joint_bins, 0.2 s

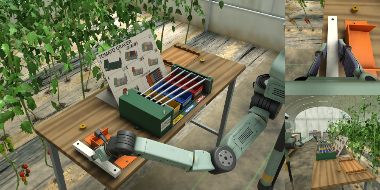R joints -91 76 57 62 93 76 36, 672 588 51, 68 0 -73, 0 -100 0, 31. Torso joints 606. Base. Camera 4 1109 957, 51 -62 -59, -77 -63 0

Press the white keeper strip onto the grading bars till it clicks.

128 140 124 132 123 137 117 0 128 128 128 128
